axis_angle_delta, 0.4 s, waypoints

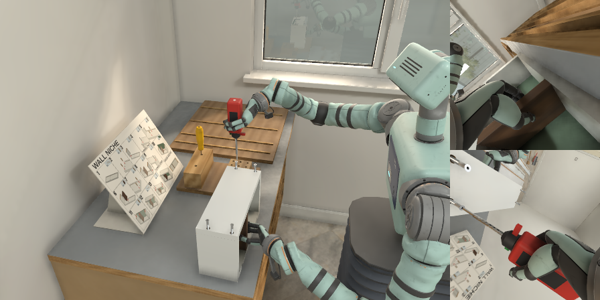R 600 -93 357, 92 14 -36, -15 99 -2, 15, tips 15 18 106, 18 50 100, 4 41 91. L 516 95 78, 99 -3 -17, 3 100 0, 11, tips 11 -28 104, 19 -52 105, 5 -52 105. Base. Camera 331 929 912, 22 -82 -52, -97 -25 -2

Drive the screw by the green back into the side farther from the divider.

right position: 0.1 0.1 -0.5; rotation: -0.86 0.50 0.06 0.5; gripper: 0.0; thumb: 0.3 3.9 -1.3; index: -0.1 -1.9 -0.9; middle: 0.1 -1.3 -1.4
left position: 0.0 0.0 -0.4; rotation: 0.63 0.76 0.13 0.4; gripper: 0.0; thumb: 0.9 -4.1 -2.8; index: -0.3 2.3 -1.2; middle: -0.1 2.1 -1.3
base: 0.0 0.0 0.0
